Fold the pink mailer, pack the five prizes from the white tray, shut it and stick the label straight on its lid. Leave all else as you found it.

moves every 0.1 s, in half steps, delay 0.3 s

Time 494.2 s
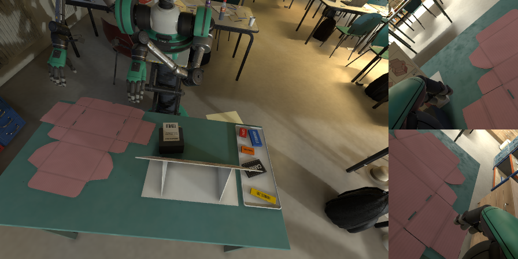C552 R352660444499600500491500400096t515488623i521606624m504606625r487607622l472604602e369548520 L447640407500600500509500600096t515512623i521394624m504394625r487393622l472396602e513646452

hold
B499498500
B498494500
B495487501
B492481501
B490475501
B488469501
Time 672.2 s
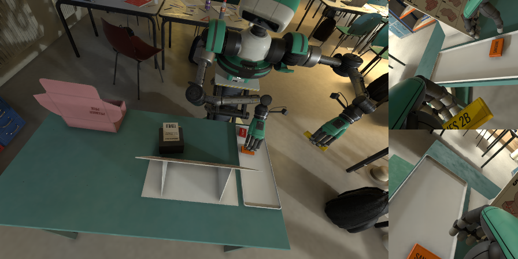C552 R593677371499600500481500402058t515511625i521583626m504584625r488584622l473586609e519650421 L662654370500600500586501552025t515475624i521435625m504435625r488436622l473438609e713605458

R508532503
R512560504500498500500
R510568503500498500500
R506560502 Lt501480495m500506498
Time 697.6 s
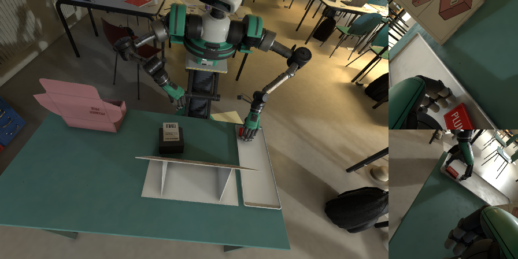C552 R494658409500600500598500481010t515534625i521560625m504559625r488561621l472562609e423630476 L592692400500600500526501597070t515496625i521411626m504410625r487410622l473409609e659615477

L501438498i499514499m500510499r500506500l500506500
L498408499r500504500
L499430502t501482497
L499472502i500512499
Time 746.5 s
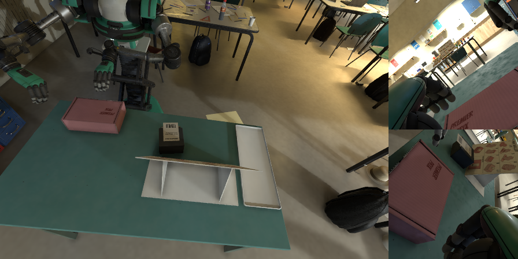C552 R348654394496597477598500482000t514543624i521553626m504551625r488551622l472553609e303628483 L398659430499585447500553585072t515499624i520406626m504419623r487414621l472409609e484631470

Ll501507464
Lm500501496l500499487
Lr500500498l501500498
L518500499498500499500t500498501i500502501r500500499l501500498e516490505
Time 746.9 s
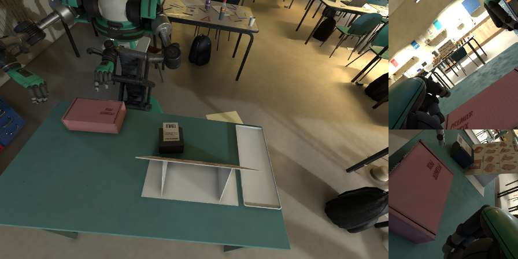C552 R348654394496597477598500482000t514543624i521553626m504551625r488551622l472553609e303628483 L398659430499585447500553585071t515512623i515394624m506456576r490460571l479463568e484631470

L551502495491498499500l500499497e546486519
L574504494488496499500t500495501i500504501l500499498e567486534
L582506493487496501500t500493502i500504501r500499499e573486543
R504500505501510498500 L582506493487498501500t500484502i500511503m500500498r500499498l500500498e571484549
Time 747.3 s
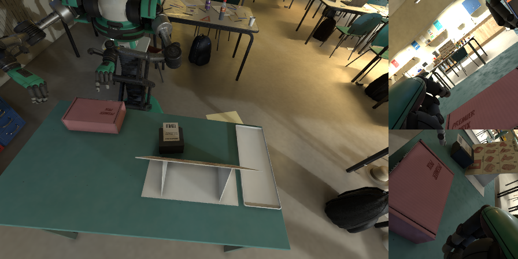C552 R348654394496597477598500482000t514543624i521553626m504551625r488551622l472553609e303628483 L401659429500584446500554584070t515511623i515395624m506457574r490460567l479462561e486630470

R507504510501524496500 L580508492487498498500t500498500i500503501m500499500r500500499l501500500e568484552
R511504515502534494500 L580506492487496498500t500494501i500510502m500500499r500500499l500500499e563482556
R510504517503536492500 L580504492486496499500t500505499i500496499m500500501r500500501l500500501e558480560
R511504518504536491500 L581506494487496501500t500500499i500496498e554480562
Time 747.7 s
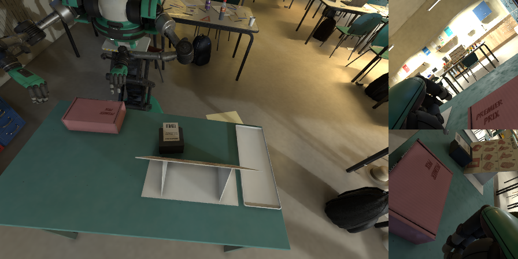C552 R348654395496597477597499478000t514543624i521553626m504551625r488551622l472553609e303629484 L418661427501579438499562579054t515499626i515403626m506457573r490460565l479461559e500627478

R511506518504536491500 L582506493488496499500e550480561
R510506517503538492500 L580508492487496498500t500499499i500504499e545480560
R510506517503538492500 L580506492486496499500t500497500i500504500e540478561
R510502517503538492500 L580506492487496501500t500495500i500505500
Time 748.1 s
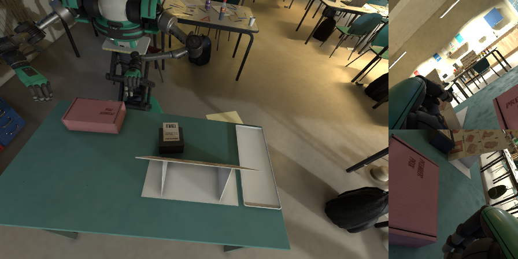C552 R351655399495598481588495453000t514543624i521553626m504551625r488551622l472553609e298631489 L435661425503572431497569572056t515501625i515404626m506457574r490460566l478461560e513623491

R511504518503536492500 L582506493488496499500t500495500i500504500
R511506518503536492500 L582506493487498498500t500496500i500504500
R511506515504538491500 L580506492486498499500t500496500i500504500
R510506517504538491500 L580506492487496501500t500496500i500504500
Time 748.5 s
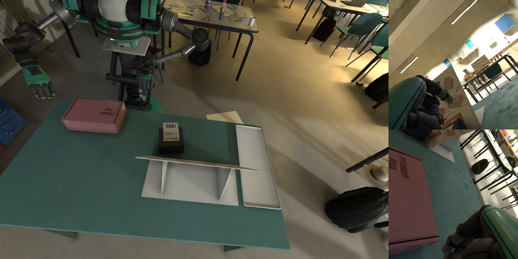C552 R353656402496599484572492431000t514543624i521553626m504551625r488551622l472553609e295634493 L451663423506566425495575565049t515497625i515409626m506457574r490460566l478461560e521618503

R510504517503536492500 L580506492488496499500t500496500i500504500
R510504517503536492500 L580506492487496498500t500496500i500504500
R510506517505538494500 L579506491486496499500t500496500i500504500
R510506517505538494500 L567510487488496499500t500492500i500504500
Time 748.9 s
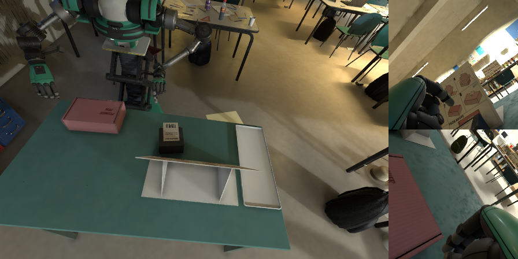C552 R355658406498599487550490414000t514543624i521553626m504551625r488551622l472553609e294636496 L468664421508558419495581558042t515492624i515414626m506457574r490460566l478461560e525614514

R511506515503538492500 L547516480493498500500t500497500i500505500
R508504513503528492500 L526522474t500493500i500505500
R505502506502514497500 L513526472t500497500i500505500
L504526471t500497500i500505500
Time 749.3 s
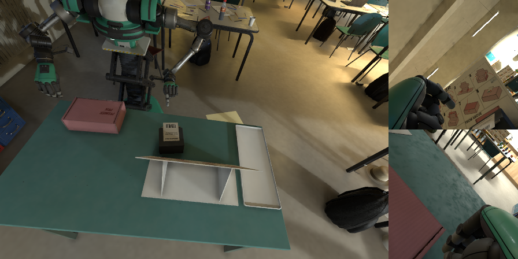C552 R357659410500600490525490404000t514543624i521553626m504551625r488551622l472553609e295638497 L483665418510551414494586550033t515486625i515419626m506457574r490460566l478461560e527612519

R500500500 L502528470t500497500i500505500
L504528468t500496500i500505500
L505528469t500496500i500506500
L502520477t500495500e488510469
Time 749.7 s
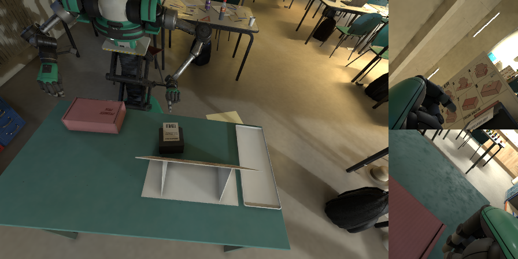C552 R358660411502600491515491402000t514543624i521553626m504551625r488551622l472553609e296640497 L486671412510550414494586550026t515482625i516425626m506457574r490460566l478461560e525615515

L501510488t500495500e493502480
Lt500498499i500503499e498502496
L500500503500500500500t500493498i500509498m500500499r500500499l501500499
Lt500498500i500502500m500500501r500500499l501500500
